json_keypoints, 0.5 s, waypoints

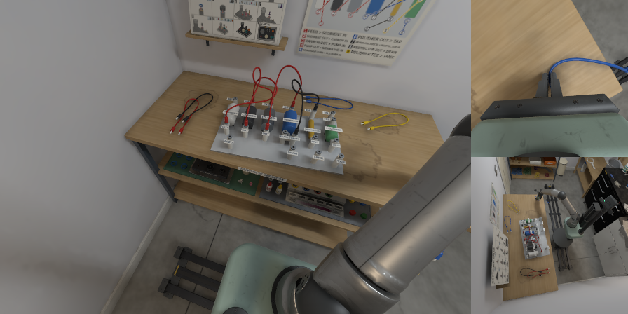R 524 -421 821, 30 -17 -94, -49 -87 0, 5. Base. Camera 2 174 1422, 56 19 -80, 32 -95 0
{"arm": {"points": [488.1, -401.1, 933.8, 529.9, -410.6, 821.1, 517.7, -432.3, 821.1]}, "base": [0.0, 0.0, 0.000]}

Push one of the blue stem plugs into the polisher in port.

{"arm": {"points": [488.0, -401.0, 934.2, 528.7, -412.5, 821.4, 518.6, -430.3, 821.5]}}
